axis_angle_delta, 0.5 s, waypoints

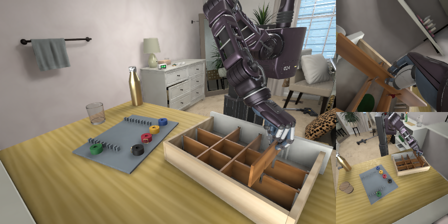R 402 -468 128, 6 -2 -100, 96 27 6, 1, tips 13 31 104, 21 44 106, 5 45 106, -9 36 47, -18 35 43. Base. Camera 631 -861 391, -85 36 -39, 41 91 -7

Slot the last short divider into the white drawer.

position: 0.0 -0.2 -1.2; gripper: 0.0; thumb: 0.2 1.2 -0.4; index: -0.2 -0.6 -0.2; middle: 0.0 -0.5 -0.3; ring: 0.0 0.0 0.0; little: 0.1 -0.1 0.1
base: 0.0 0.0 0.0
